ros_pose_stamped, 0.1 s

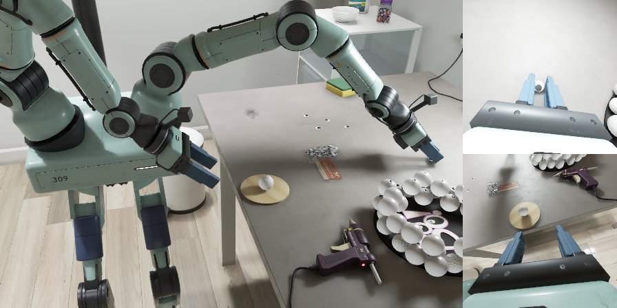R 192 226 105, 11 76 -64, 99 -13 1, 64. L 142 842 27, 21 71 -67, 96 -28 0, 23. Camera 953 92 635, -82 20 -53, 23 97 0
right_pose: {position: {x: 0.1924, y: 0.2263, z: 0.1046}, orientation: {x: -0.680, y: -0.596, z: -0.323, w: 0.278}}
right_gripper: {position: 0.0640}
left_pose: {position: {x: 0.1422, y: 0.8424, z: 0.0273}, orientation: {x: -0.730, y: -0.548, z: -0.327, w: 0.243}}
left_gripper: {position: 0.0226}

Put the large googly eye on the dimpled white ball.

right_pose: {position: {x: 0.1924, y: 0.2260, z: 0.1048}, orientation: {x: -0.680, y: -0.597, z: -0.322, w: 0.277}}
left_pose: {position: {x: 0.1439, y: 0.8112, z: 0.0503}, orientation: {x: -0.762, y: -0.503, z: -0.341, w: 0.223}}
left_gripper: {position: 0.0167}
